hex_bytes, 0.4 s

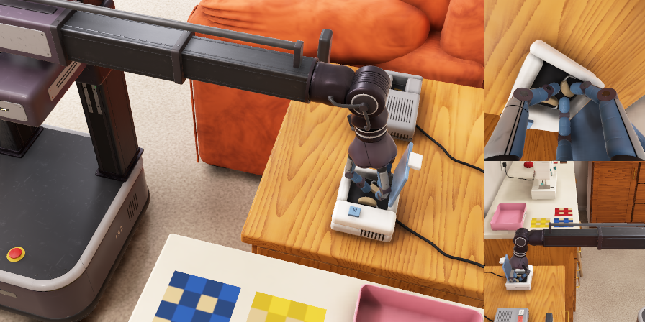R 260 943 810, 19 98 -6, 95 -19 -23, 20, tips 0 -17 146, 16 11 146, -15 9 146. Camera 989, -1 73 68, 100 1 0

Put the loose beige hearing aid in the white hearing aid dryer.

8038167B27FC809803D3E8008117FC8157FC80E800800800
